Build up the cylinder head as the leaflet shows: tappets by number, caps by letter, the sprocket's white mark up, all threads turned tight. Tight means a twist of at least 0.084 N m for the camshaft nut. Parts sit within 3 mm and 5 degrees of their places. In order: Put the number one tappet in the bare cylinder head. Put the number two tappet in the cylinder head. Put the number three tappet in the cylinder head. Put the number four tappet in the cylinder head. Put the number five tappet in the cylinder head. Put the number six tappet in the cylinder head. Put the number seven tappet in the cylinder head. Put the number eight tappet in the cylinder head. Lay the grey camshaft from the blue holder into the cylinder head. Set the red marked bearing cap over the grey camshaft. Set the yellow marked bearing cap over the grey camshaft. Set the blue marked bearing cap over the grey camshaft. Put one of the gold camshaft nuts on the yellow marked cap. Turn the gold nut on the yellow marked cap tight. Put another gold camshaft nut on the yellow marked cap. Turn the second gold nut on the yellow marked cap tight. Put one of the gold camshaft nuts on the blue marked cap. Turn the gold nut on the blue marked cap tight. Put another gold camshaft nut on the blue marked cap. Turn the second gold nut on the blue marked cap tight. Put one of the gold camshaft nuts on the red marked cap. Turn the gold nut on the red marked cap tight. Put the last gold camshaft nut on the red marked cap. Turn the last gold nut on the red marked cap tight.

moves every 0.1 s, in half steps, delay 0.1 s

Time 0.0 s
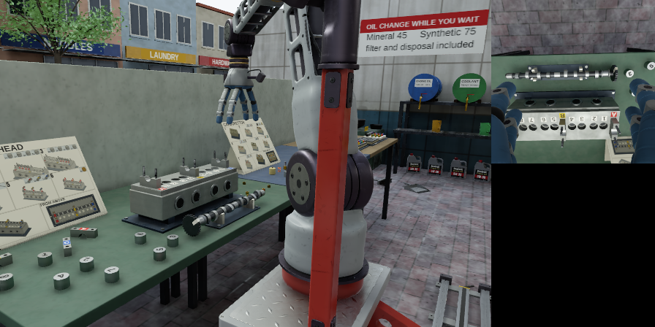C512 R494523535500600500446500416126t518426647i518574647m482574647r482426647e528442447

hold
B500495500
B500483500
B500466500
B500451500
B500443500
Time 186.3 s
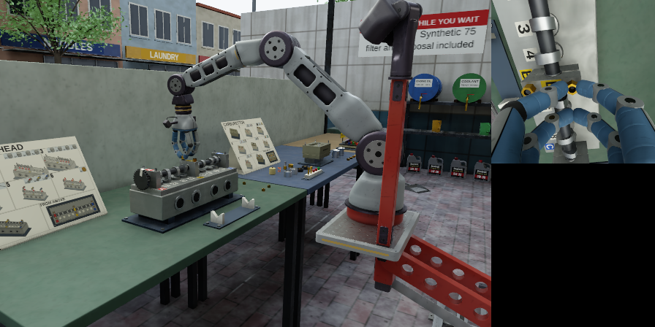C512 R447561582505600505436500577007t518488646i518511646m482505644r482494644e527472542

R506502485500620500500i500482492m500486493
R502502486500612500500
R501502490500574500500t501514494r500513494
hold
hold
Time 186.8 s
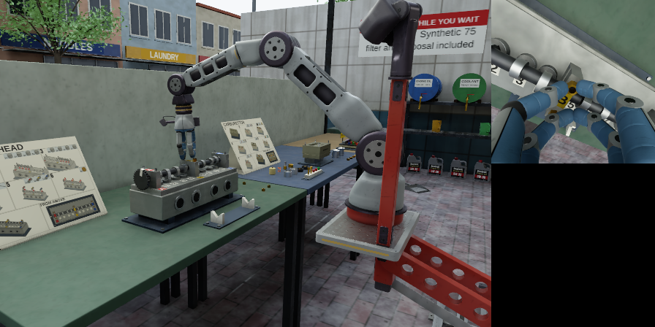C512 R448561579506600500504500600007t518488646i518511646m482505644r482494644e527472542

Ri500483492m500487494r500512494
hold
R498502504500476498500t500507497i500491496m500494497r500506497
R499502510500432498500t500499500i500499500m500499500r500501500
R497502512500396500500i500501500m500501500r500499500
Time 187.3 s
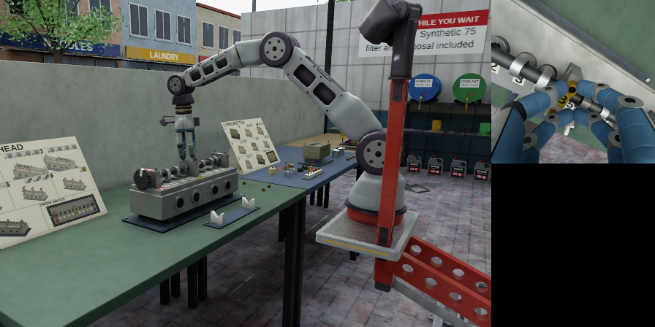C512 R448561580507600501485500599009t518487646i518512646m482506645r482493644e526472542

R496500515500380500500
R491500513500378500500t500499500i500501500m500501500r500499500
R487500511500380500500
R485500508500380500500t500496500i500503500m500503500r500497500
R485500506500380500500t500496499i500503499
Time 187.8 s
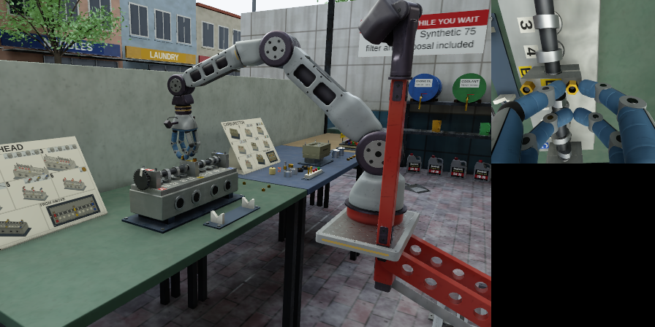C512 R445561583502600507408500538014t518484647i518514647m482508645r482492645e527472542

R484500502500380500500t500498500i500502500m500504500r500496500
R484500500498380500500i500501500m500506501r500495501
R483500496500380498500t500501500m500506501r500494501
R485500494500380500500i500501500m500505501r500495501
R487500487500380500500m500504501r500496501
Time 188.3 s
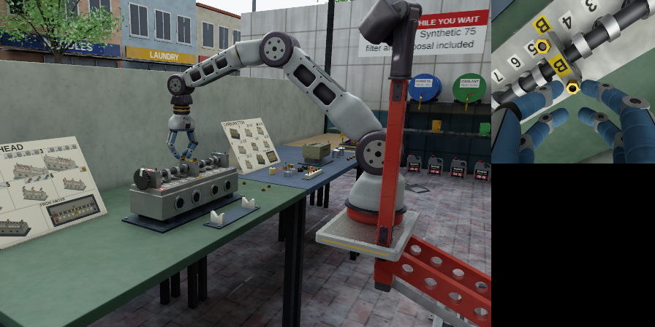C512 R441561583496600506420500440018t518482646i518517646m482515646r482485645e527472542

R491500487498382500500r500498501
R492502485498382500500
R496500484500380500500
R499500486500404500500t500503500i500497500m500497500r500503500
R499500492500448500500t500504500i500496500m500495500r500505500
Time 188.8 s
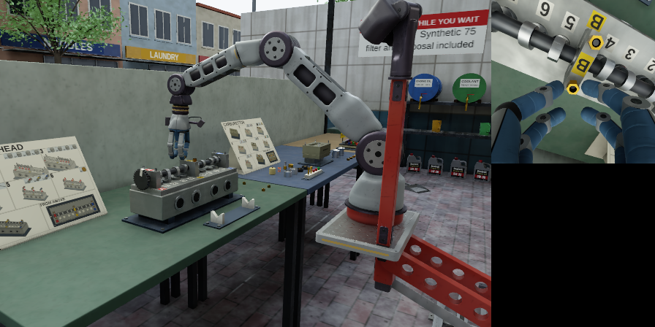C512 R439561579493600500505500400018t518483646i518517646m482517646r482483646e527472542

Rt500504500i500496500
R500500500t500504500i500495500m500495500r500505500
Rt500501500i500499500m500499500r500501500
Rt500503499i500495498m500495498r500505498
Rt500506497i500490496m500492496r500508496
hold
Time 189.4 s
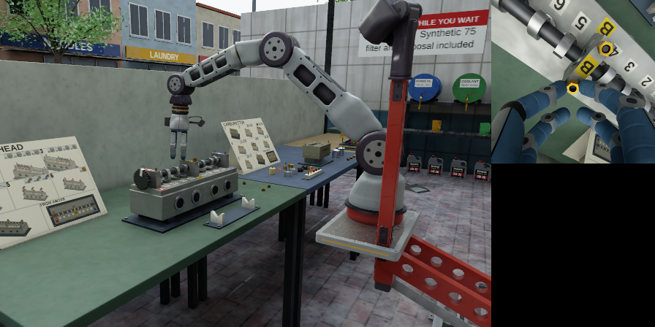C512 R439561579493600499512500401011t518487647i518513646m482510646r482490646e527472542

R500500504500524500500t500507498m500494498r500506498
R501500510500568500500t500507498
R503500514500604500500
R506500515500618500500i500490496
R510500515502620500500
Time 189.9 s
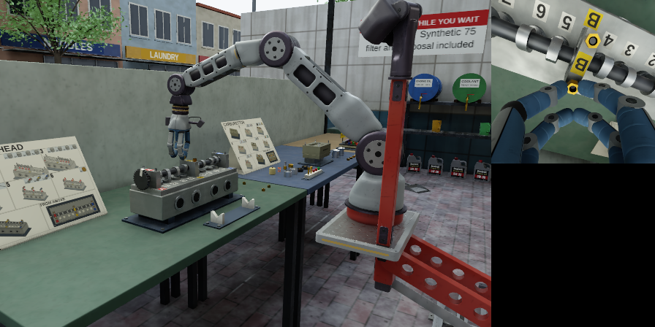C512 R439561581494600502464500407009t518488647i518513646m482506644r482493644e527472542

R511500513502620500500
R513500509500620500500
R515500506500620500500
R516500502500620500500
R516500498500620500500
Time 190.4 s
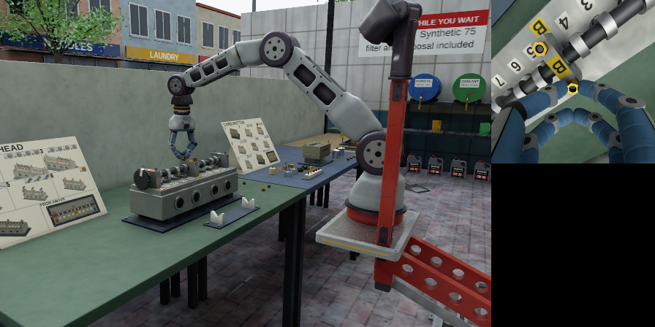C512 R443561584499600507401500484009t518488647i518513646m482506644r482493644e527472542

R516500496500620500500
R515500492500620500500
R513500491502620500500
R511500487502620500500
R506500485500620500500
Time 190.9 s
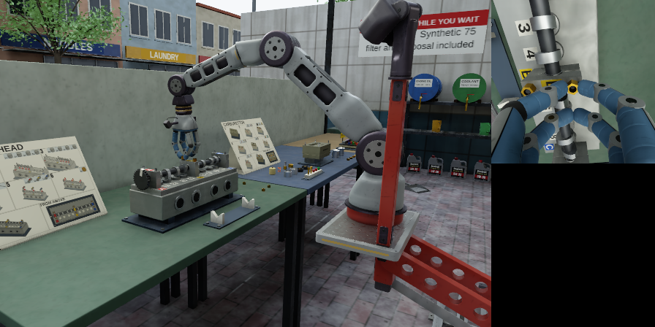C512 R447561582505600505435500576009t518488647i518512646m482506644r482493644e527472542

R504500483500620500500
R502500486500596500500
R499500492500552500500
R500500498
hold
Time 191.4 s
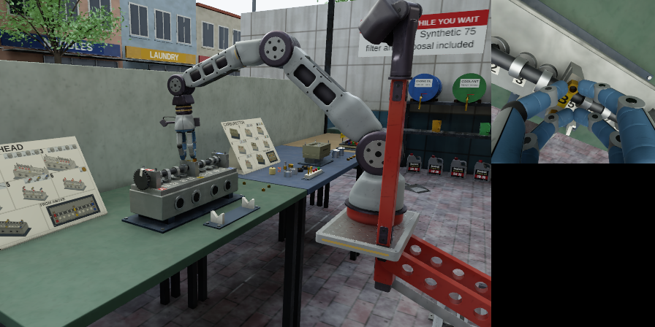C512 R448561579507600500504500600009t518488647i518513646m482506644r482493644e527472542

hold
R499500506500452500500t500503498i500495498m500498499r500502499
R496500515500404500500t499500500i500499500m500499500r500501500
R494500517500378500500t500499500i500501500m500501500r500499500
R492500515500376500500t500499500m500501500r500499500
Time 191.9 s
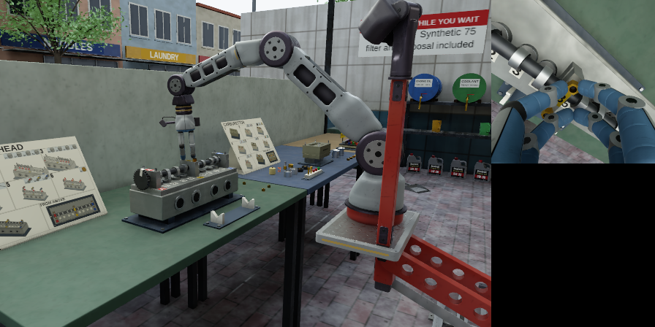C512 R447561581507600503464500593010t518487647i518513646m482507645r482493645e527472542

R489500513500376500500i500501500m500501500r500499500
R485500512500374500500t500499500i500501500m500502500r500498500
R485500508500374500500t500497500i500504500m500504500r500496500
R482500504498376500500t500496500i500503500
R482500498498376500500t500498500i500501500m500505501r500495501
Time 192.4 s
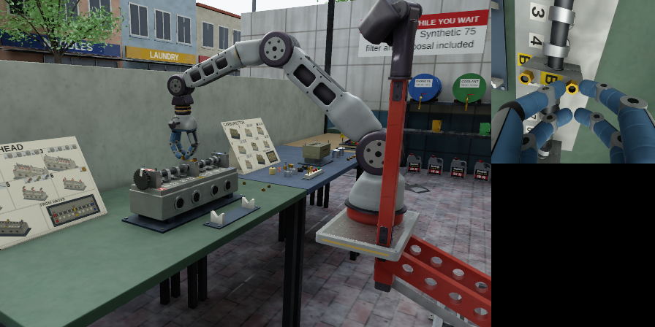C512 R444561584501600507401500513017t518484647i518516647m482510645r482490645e527472542

R483500496500376500500i500501500m500505501r500495501
R485500492500376500500m500505502r500495502
R487500489500376500500m500504501
R489502487500376500500
R492500485500376500500r500499500
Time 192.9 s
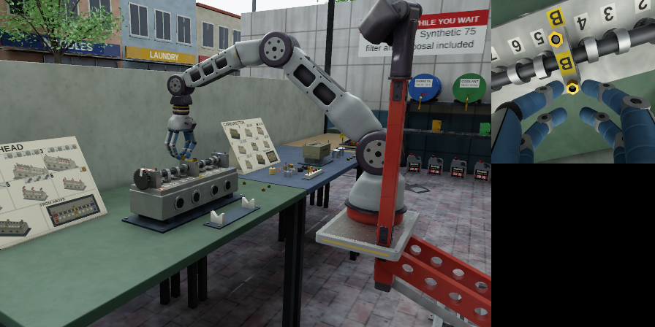C512 R440561582494600504441500419019t518482647i518518647m482516646r482484647e527472542

R496500482500374500500m500501500r500499500
R498500482498382500500t500503500i500498500m500499500r500502500
R501500488498422500500t500506500i500495500m500496500r500505500
hold
Rt500505500i500495500m500496500r500505500
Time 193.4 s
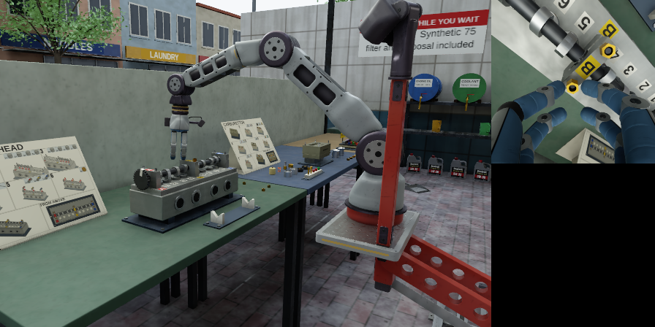C512 R439562578493600498524500403013t518486647i518515647m482515646r482486647e527472542

Rt500502499i500498500m500498500r500501500
Rt500505498i500495498m500496498r500505498
Rt500508496i500490495m500492496r500509496
hold
R500500502500508500500t500509497i500490496m500494498
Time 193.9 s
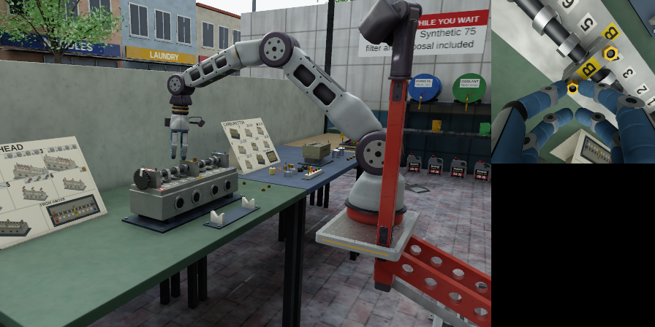C512 R439562578493600498525500403009t518488647i518512646m482508644r482494644e527472542

R501498508502546500500t500508497
R500498514502592500500
R502500516500618500500
R506500515500624500500
R509500513500624500500
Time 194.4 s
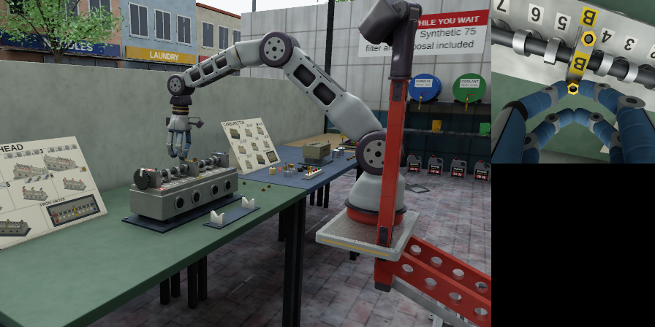C512 R440562581494600503454500411009t518488647i518513646m482507644r482494644e527472542

R511500513500624500500
R515500508500624500500
R517500506502626500500
R516500502502626500500
R516500498500626500500
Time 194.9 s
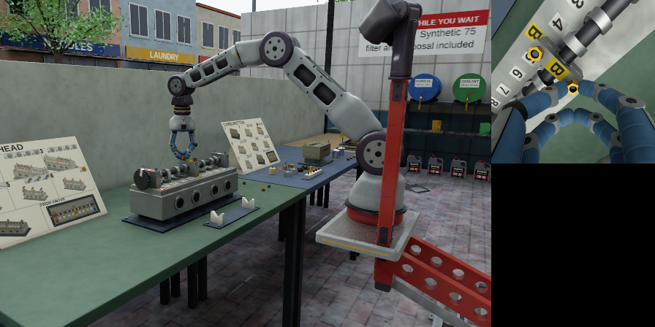C512 R444562584500600508400500498008t518488647i518513646m482507644r482494644e527472542

R515500494500624500500
R515500492500624500500
R513500489500624500500
R511500487500626500500
R506500483500626500500
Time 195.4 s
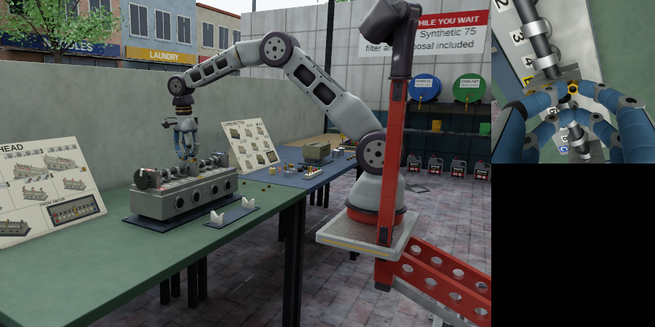C512 R447562581506600504450500587008t518488647i518512646m482507644r482494644e527472542

R502500484500616500500
R501500490500576500500
R500500496500532500500
hold
hold
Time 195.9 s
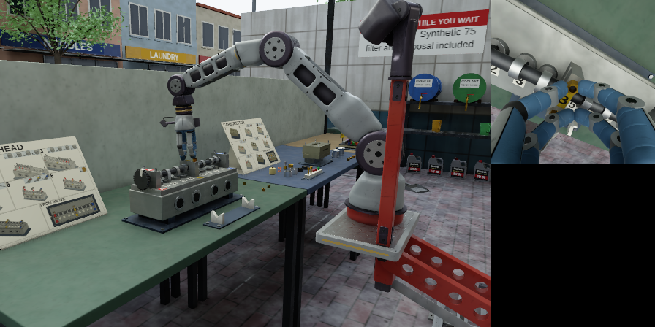C512 R448562579507600500504500600008t518488647i518512646m482507644r482494644e527472542

R497500506500454500500t501506498i500493498m500497499r500503499
R495500513500408500500t500502499i500498499m500499499r500501499
R494500515500382500500t500499500i500501500m500501500r500499500
R492500515500378500500
R489500513500378500500t500499500i500501500m500501500r500499500
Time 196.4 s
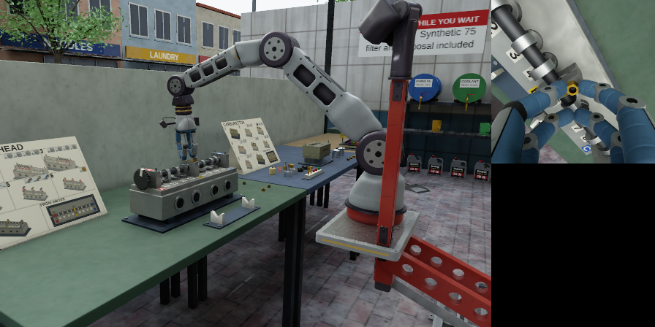C512 R447562582506600505438500578012t518486647i518514647m482508644r482493644e527472542

R487500511498378500500m500501500r500499500
R485500508498380500500t500498499i500503499m500503500r500497500
R482500504500380500500t500496499m500503500r500496500
R482500500500380500500i500502500m500503501r500495501
R483500496500378500500t500498500m500504501r500494501
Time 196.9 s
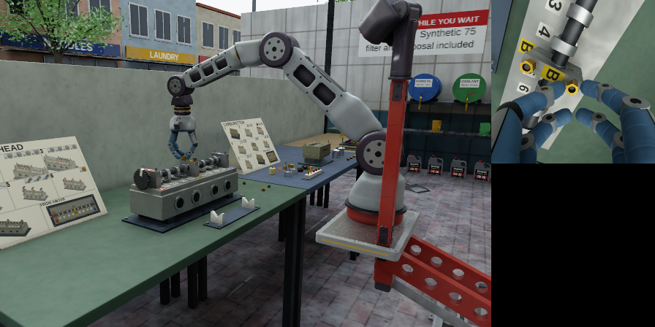C512 R443562583499600507401500486019t518482646i518517646m482511644r482489644e526472542

R485500494498378500500m500505502r500494502
R487498489498378500500t500501500
R489500489500380500500m500504501r500497501
R490500485500380500500i500501500m500502501
R494500485500380500500
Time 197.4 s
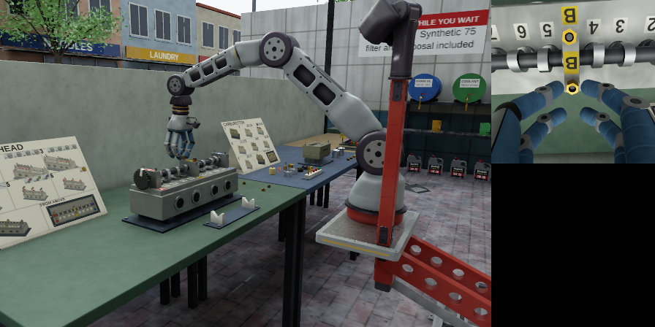C512 R439562581494600503462500407018t518483646i518517646m482517646r482483646e527472542

R498500484498386500500t500501500i500499500m500499500r500501500
R501500490498424500500t500505500i500496500m500495500r500504500
hold
Rt500505500i500496500m500495500r500504500
R500500500t500502500i500496500m500496500r500504500
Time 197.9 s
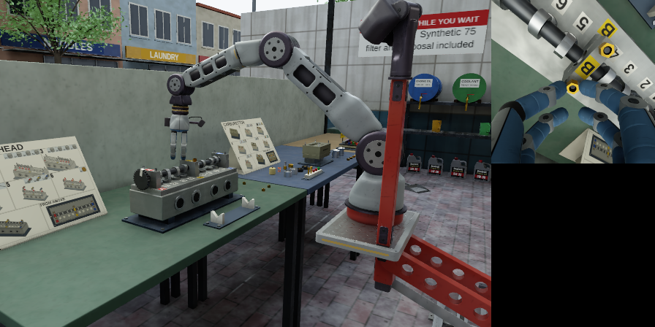C512 R439562579493600499515500401012t518487647i518514646m482513647r482487646e527472542

Rt500502499i500497499m500497499r500502499
Rt500505498i500492497m500493497r500506498
Rt500507497i500491496m500492496r500507497
R500500500500508500500t500508497i500490496m500493497r500507497
R501500506502546500500r500505498
R501500512502588500500
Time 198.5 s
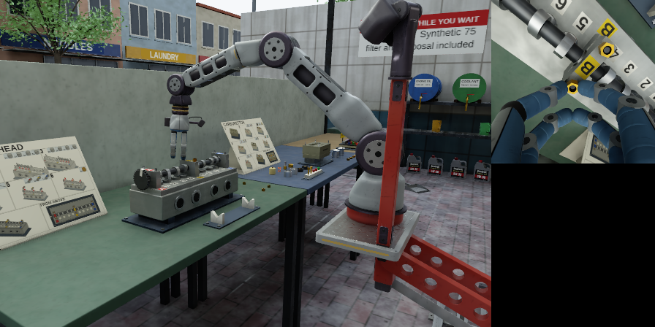C512 R439562579493600499511500401009t518488646i518513646m482506644r482493644e527472542

R504500516500614500500
R506500515500620500500
R509500513500622500500
R513500511502622500500
R515500508502622500500
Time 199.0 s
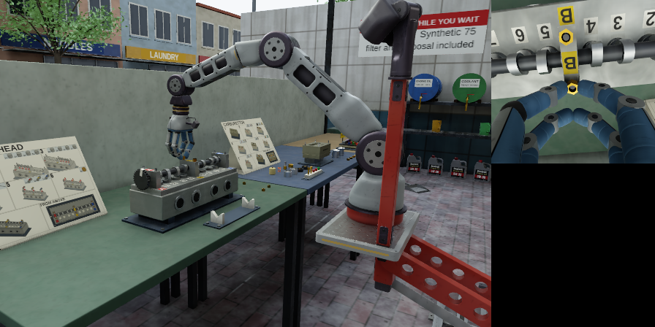C512 R441562583496600505424500435009t518488646i518512646m482506644r482493644e527472542

R517500504502620500500
R516500502500620500500
R516500498500622500500
R515500494500622500500
R515500490502622500500
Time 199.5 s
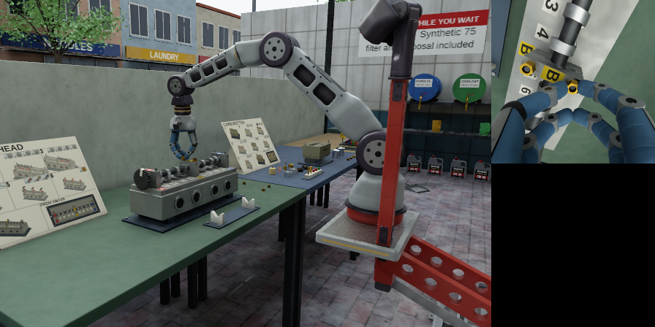C512 R445562583503600506406500533009t518488646i518512646m482506644r482493644e527472542

R513500489502620500500
R509500487500620500500
R506500485500622500500
R502500484500614500500
R501500490500574500500
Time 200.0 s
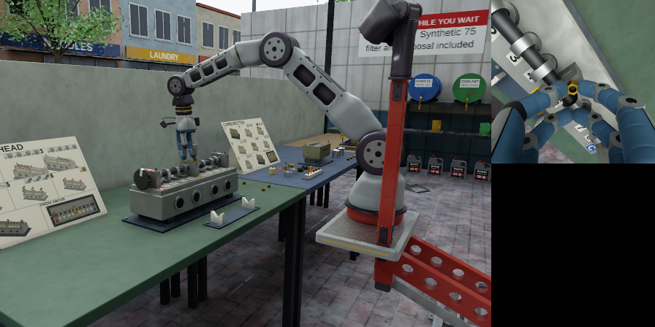C512 R448562580507600501481500598009t518488646i518512646m482506644r482493644e527472542

R500500496500532500500
hold
hold
hold
R499500506500452500500t500504498i500495498m500498499r500502499
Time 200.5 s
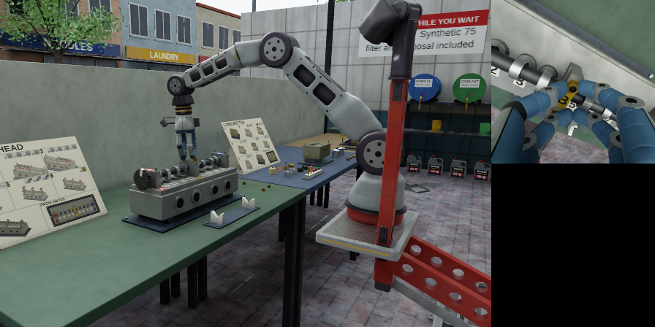C512 R448562579507600500504500600009t518488646i518512646m482506644r482493644e527472542

R497500512500404500500t500501500i500499500m500499500r500501500
R494500515500378500500t500499500i500501500m500501500r500499500
R490500515500378500500m500501500r500499500
R487500513498376500500t500499500i500501500m500501500r500499500
R487500511498376500500t500499500m500502500r500498500
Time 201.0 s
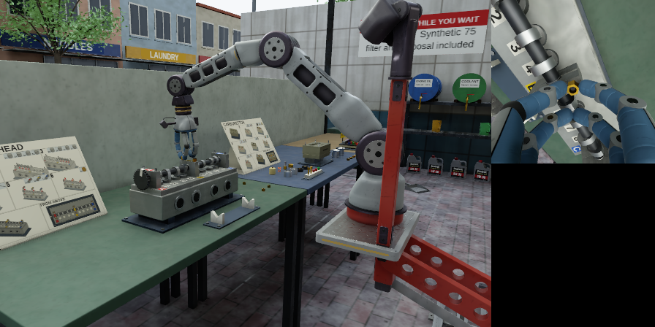C512 R446562582505600505429500570013t518486647i518514646m482507644r482492645e526472542

R485500508500376500500t500497500i500503500m500504500r500496500
R484500504500376500500t500497499r500497500
R482500498500376500500i500502500m500505501r500496501
R483500496498376500500t500499500m500505501r500496501
R483500492498376500500m500505502r500495502
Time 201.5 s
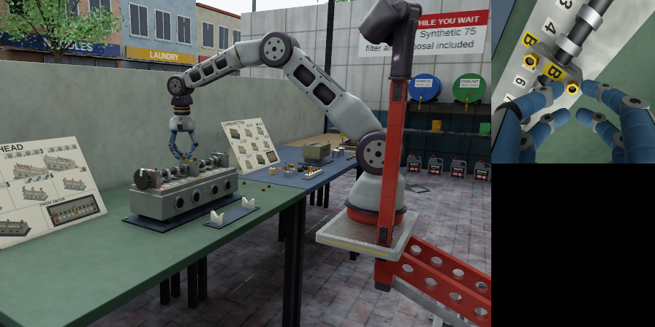C512 R442562583498600507404500471019t518482646i518517647m482512645r482488645e527472542

R487500491498376500500m500504501r500496501
R491500487500376500500m500503501
R492500485500376500500
R496500482500376500500i500501500
R498500484498384500500t500502500i500498500m500499500r500501500
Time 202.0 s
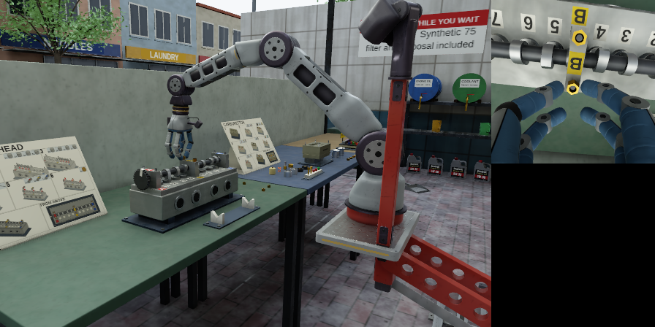C512 R439562580494600502479500402019t518482647i518517647m482516646r482483646e527472542

R501500490498424500500t500505500i500495500m500496500r500504500
R500500496500468500500
Rt500505500i500495500m500496500r500504500
Rt500504500i500499500m500496500r500504500
Rt500504499i500495498m500497499r500504499
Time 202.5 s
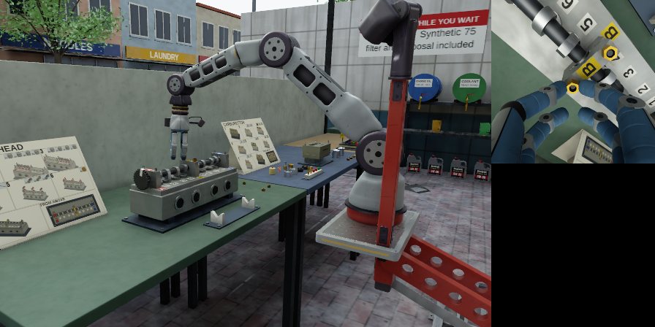C512 R439562578494600499523500403011t518487647i518514647m482513646r482487646e527472542

Rt500506497i500489496m500493497r500508497
Ri500489495
R500500500500508500500t501508496i500487495m500493497r500507497
R501500506500546500500
R499500512500590500500t500508497i500489496
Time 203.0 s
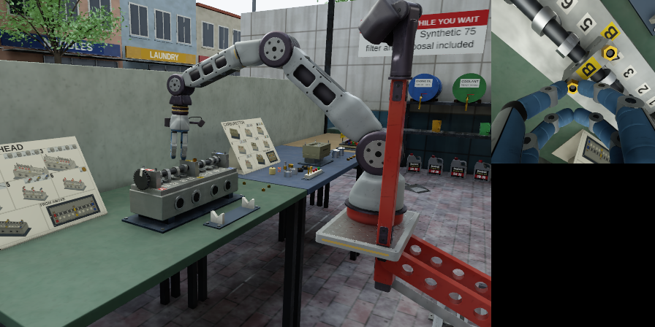C512 R439562578493600499519500402009t518488647i518512646m482507644r482494644e527472542

R504500518500618500500
R506500517500624500500
R510500515502624500500
R511500511502624500500
R515500508502624500500
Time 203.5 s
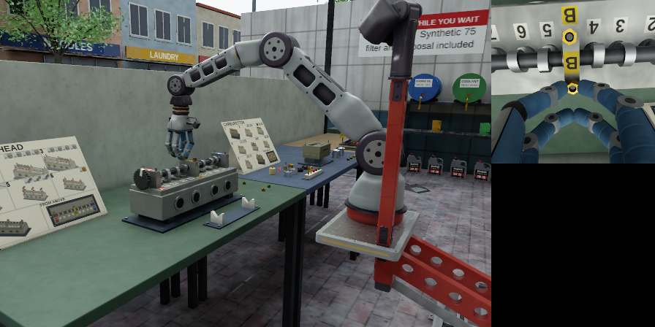C512 R441562582496600505428500431008t518488647i518512647m482507644r482494644e527472542

R517500506500624500500
R516500502500624500500
R518500498500624500500
R515500494500624500500
R515500492502624500500
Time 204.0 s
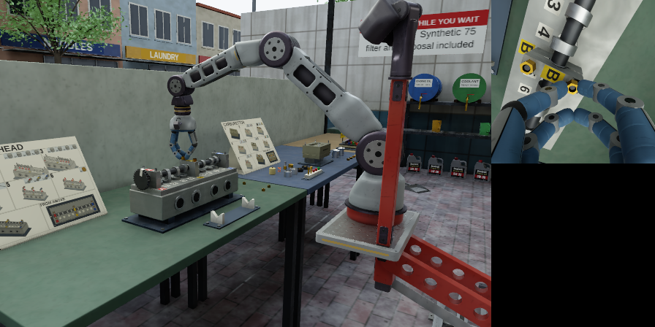C512 R445562583502600507405500530008t518488647i518512647m482507644r482494644e527472542

R513502489502624500500
R510500485500624500500
R506500483500624500500
R504500483500616500500
R501500488500578500500
